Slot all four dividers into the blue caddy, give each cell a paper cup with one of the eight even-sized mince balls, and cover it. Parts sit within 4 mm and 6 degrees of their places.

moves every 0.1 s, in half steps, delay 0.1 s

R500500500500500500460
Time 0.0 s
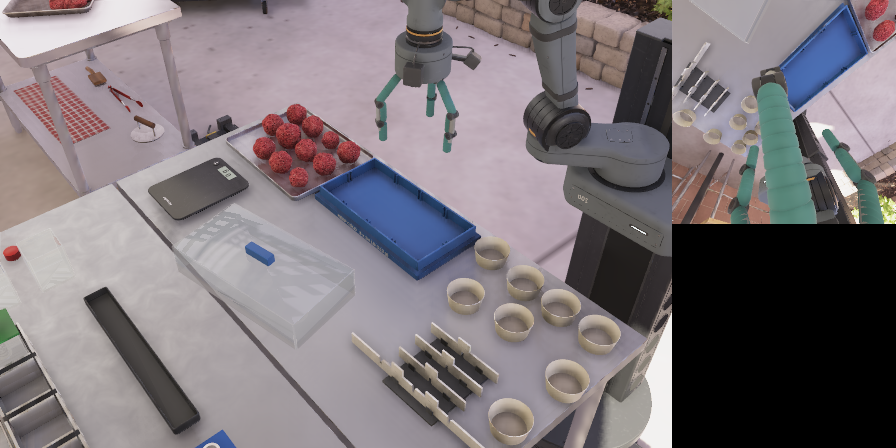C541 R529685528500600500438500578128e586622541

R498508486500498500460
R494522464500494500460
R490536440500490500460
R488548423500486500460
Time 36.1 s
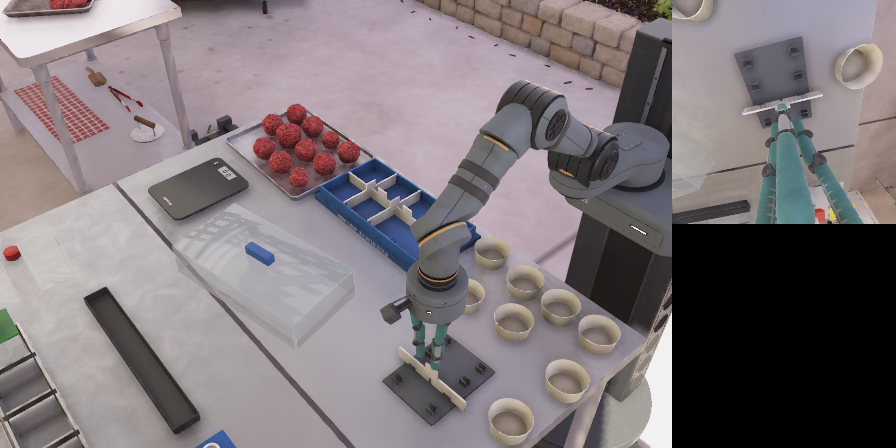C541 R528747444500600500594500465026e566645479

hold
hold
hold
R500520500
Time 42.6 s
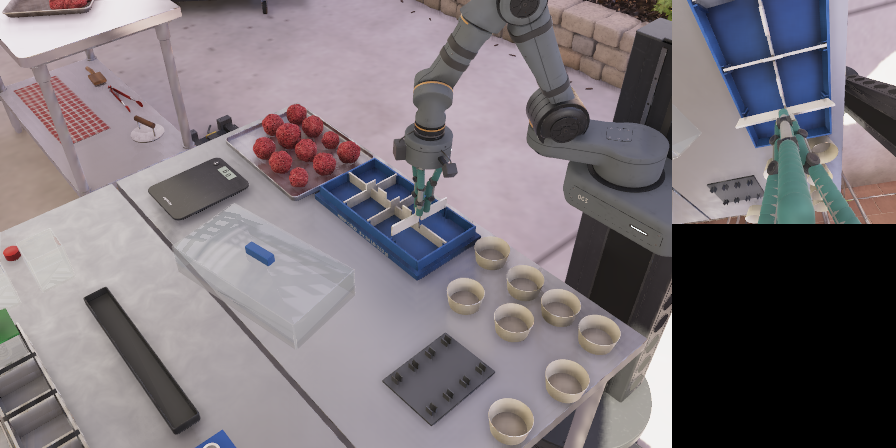C541 R535747547495600497537504593009e574626550

R506510503
R506510503500500500500
R501514501
R499520499502500496500
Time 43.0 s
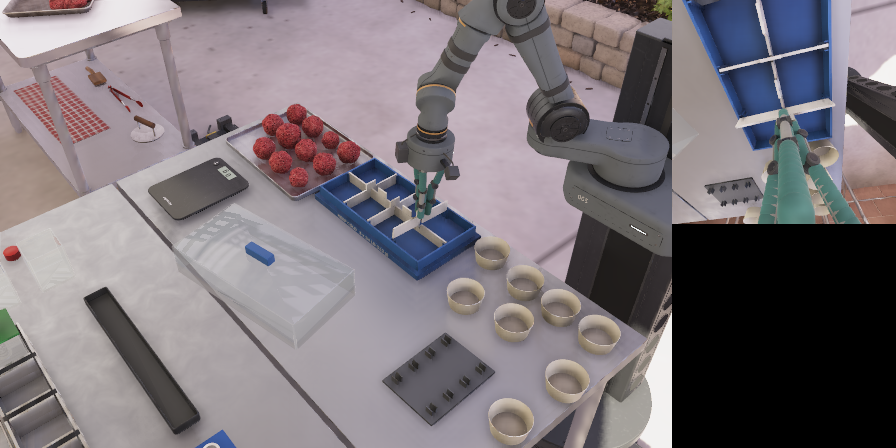C541 R535750547494600497536505593009e573627550

R499522499504500493500
R499522499506500494500
R499520499
R500512500501500499500
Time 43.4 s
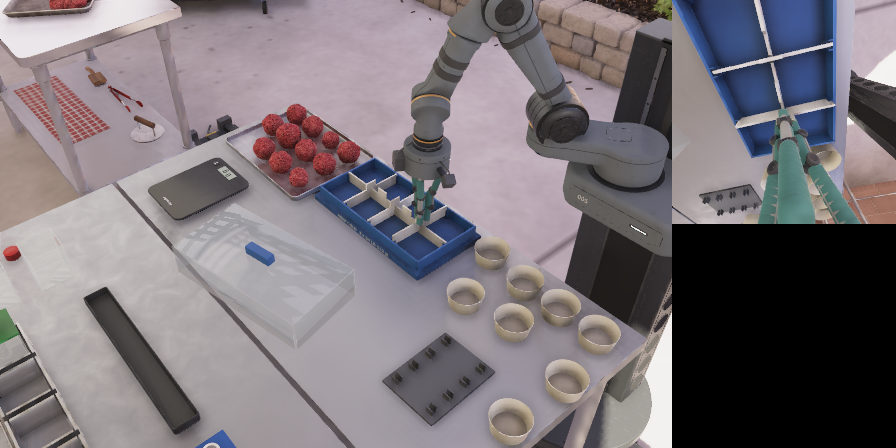C541 R535754547497600499537502593009e567630548

R500504500
hold
hold
R500500500500500500517
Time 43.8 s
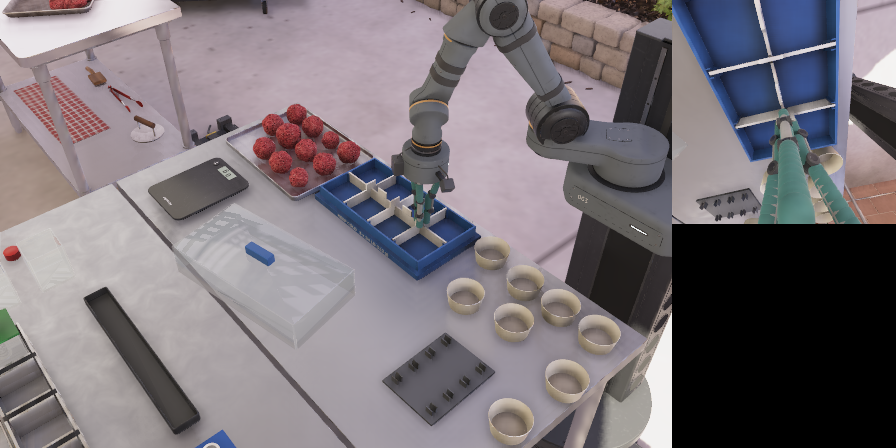C541 R535756547498600500537501593009e565631548

hold
hold
hold
hold
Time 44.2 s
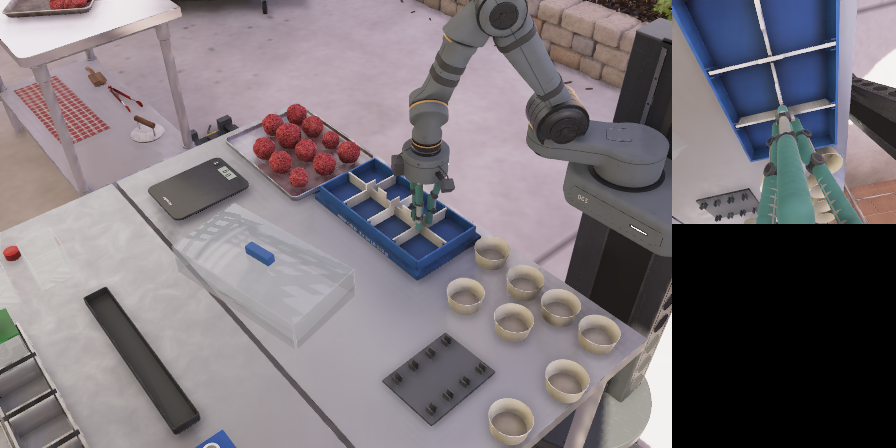C541 R535756547498600500537501593024e565631548

hold
hold
hold
hold
R503474497
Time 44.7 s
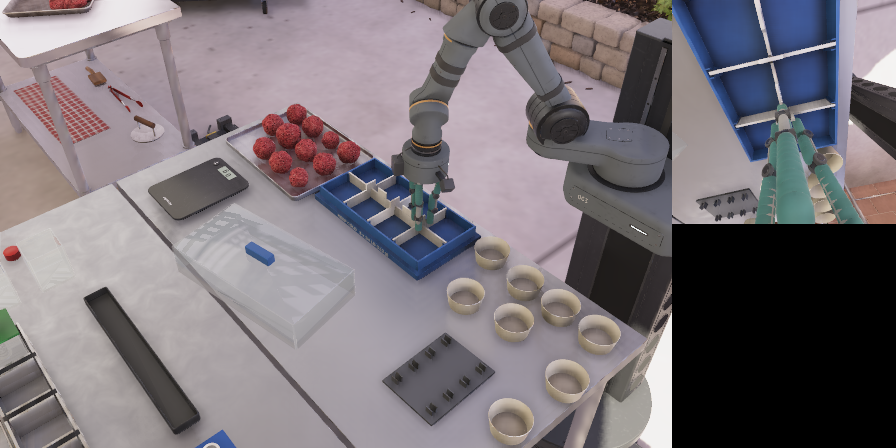C541 R535756547498600500537501593026e565631548

R510446493
R537436481e575466500
R562444469
R566468468
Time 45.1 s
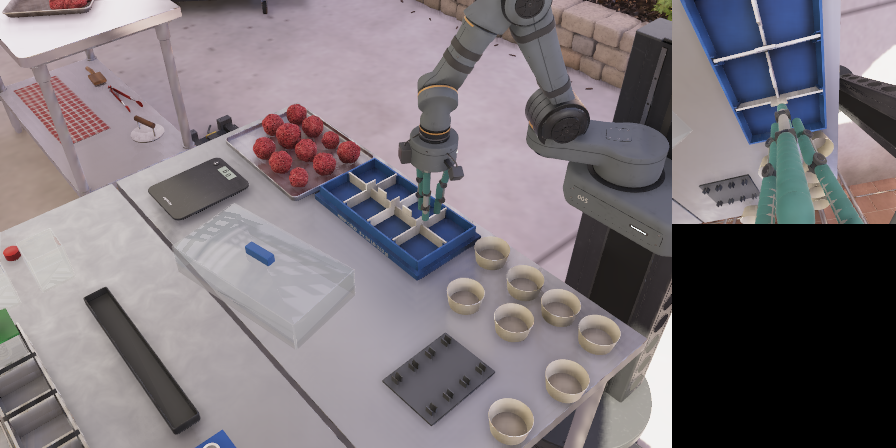C541 R540745544498600500537501593026e575626548

R560494468500500497500
R556508469e526494498
R554510470e521500513
R556510474e519504520
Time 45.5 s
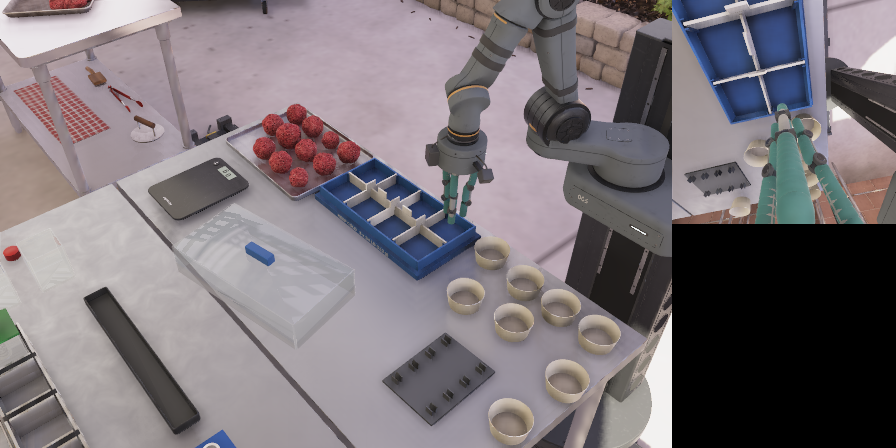C541 R553744537498600501537500593026e587622546

R553510474e518506516
R553512472499500496500e517506509
R559520469e514510500
R563530468e510512488
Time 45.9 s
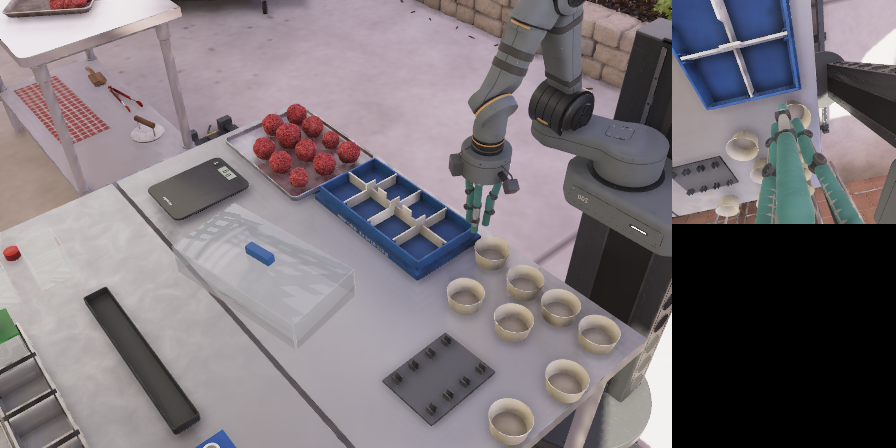C541 R564746531499600501537499593026e591623548

R546538478e496518479
R520544489e481524474
R504532496
hold
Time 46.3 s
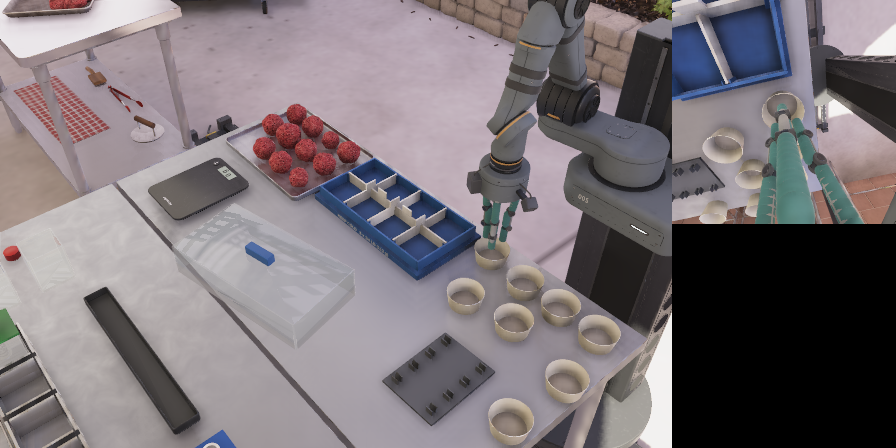C541 R572755527500600501537499593026e590627544

hold
hold
hold
hold
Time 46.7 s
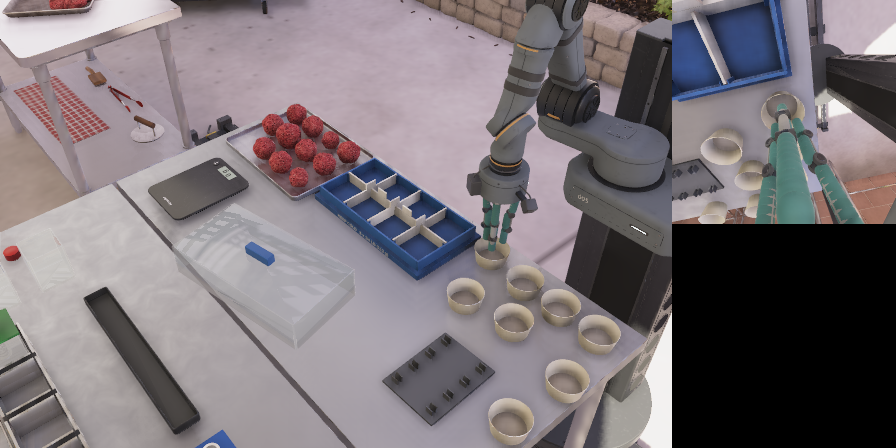C541 R572755527500600500537500593026e590627543

R499502499
hold
hold
hold
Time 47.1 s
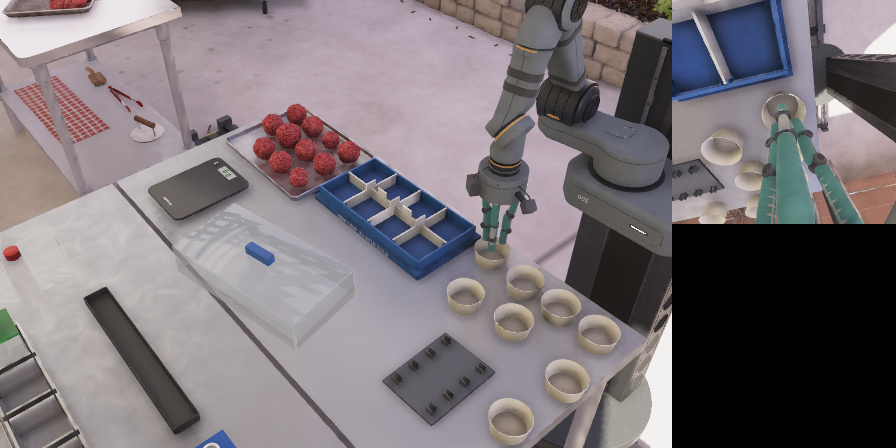C541 R572755526500600500537500593026e589628543

hold
R500514500
R499528501
R499534501
R500532500500502500513
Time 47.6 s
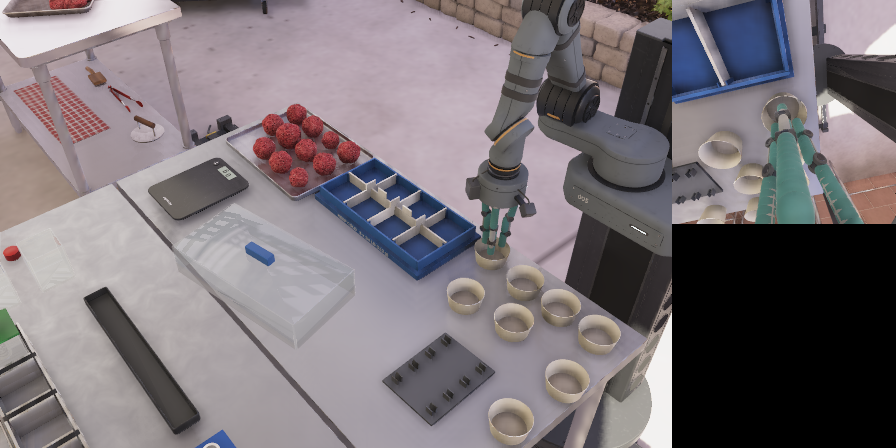C541 R572758527500600500536500593026e587629541

R500518500
hold
R500500500
R500496500
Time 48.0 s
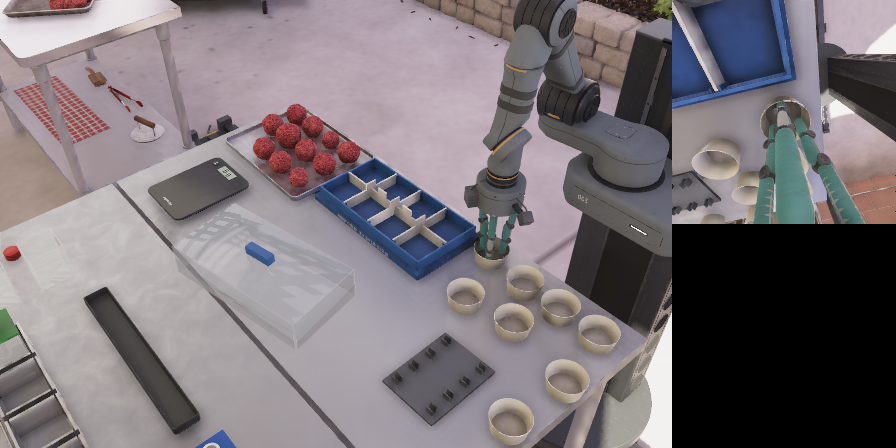C541 R572762526500600500537500593038e584632538

R500474500
R500450500
R500442500
R500448500
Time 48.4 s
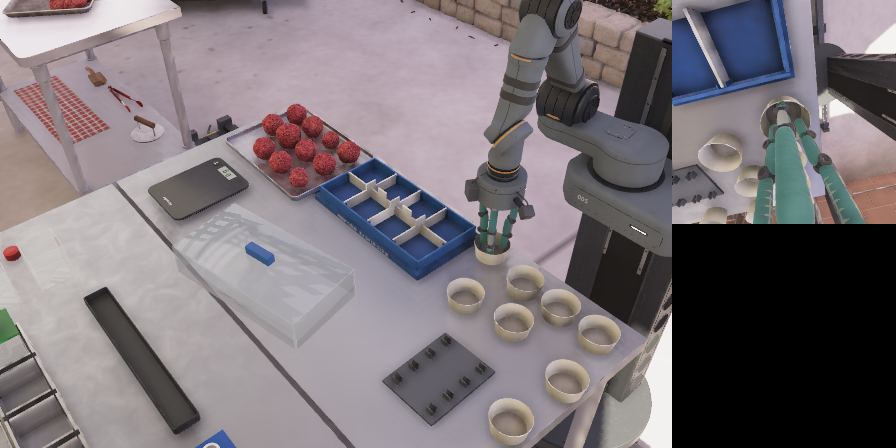C541 R572757526500600500537500593038e588628542

R500468500
hold
Re521514516
hold
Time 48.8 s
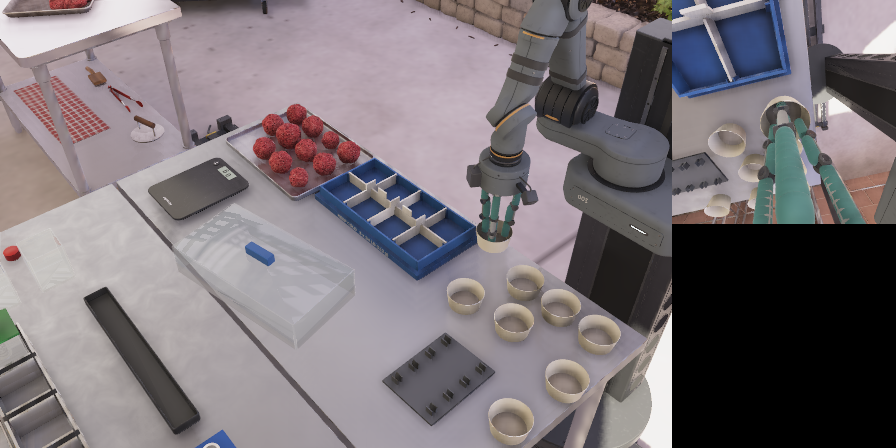C541 R572750527500600500537500593038e593625547

R504498502
hold
hold
hold
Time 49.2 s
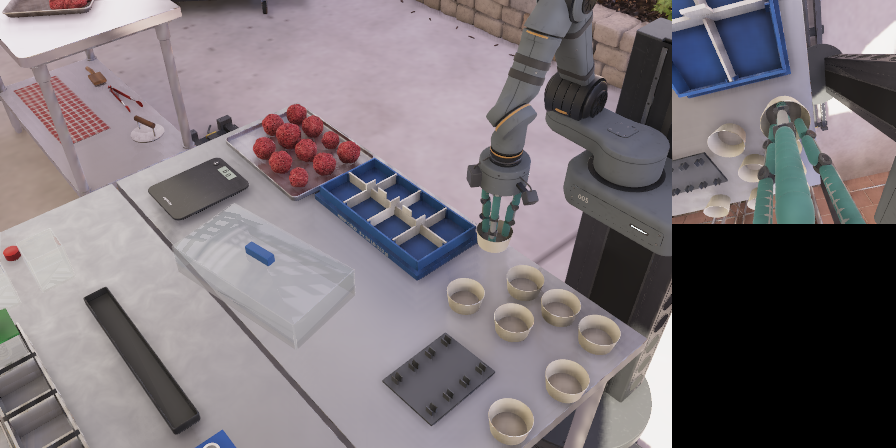C541 R572750526500600500537500593038e595627549

hold
hold
hold
hold
